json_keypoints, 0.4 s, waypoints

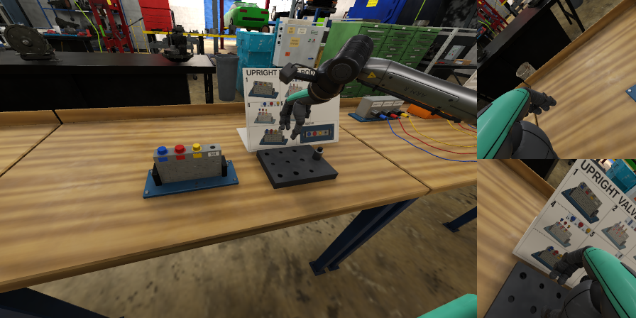R 551 -290 151, -1 0 -100, 100 -8 -1, 39, tips 15 20 124, 24 74 125, 6 73 125, -10 40 66, -22 39 59. L 482 303 299, 0 0 -100, -100 0 0, 96, tips 15 12 123, 21 -106 124, 4 -106 125, -13 -107 122, -28 -104 102. Base. Head -15 28. Camera 178 -24 385, 74 -23 -63, -25 -97 5
{"right": {"points": [551.8, -289.6, 271.4, 521.9, -287.7, 151.6, 580.3, -292.4, 151.3], "thumb": [14.8, 19.9, 123.7], "index": [24.2, 73.6, 124.8], "middle": [6.3, 73.4, 125.0], "ring": [-9.7, 39.9, 65.9], "little": [-21.5, 39.2, 59.1]}, "left": {"points": [482.0, 303.3, 419.0, 423.8, 303.2, 299.0, 539.8, 303.2, 298.9], "thumb": [15.1, 12.0, 123.1], "index": [21.1, -105.7, 124.2], "middle": [4.0, -106.2, 125.3], "ring": [-12.5, -106.9, 121.5], "little": [-28.1, -104.4, 102.2]}, "base": [0.0, 0.0, 0.000], "head": [-0.262, 0.489]}

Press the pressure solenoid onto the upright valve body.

{"right": {"points": [547.8, -418.8, 215.8, 517.7, -416.4, 96.0, 575.7, -423.3, 95.5], "thumb": [14.9, 20.0, 123.7], "index": [24.2, 73.7, 124.8], "ring": [-9.7, 39.8, 65.9], "little": [-21.3, 39.3, 59.2]}, "left": {"points": [482.0, 303.3, 419.1, 423.9, 303.2, 299.1, 539.9, 303.3, 299.0]}, "base": [0.0, 0.2, 0.000]}
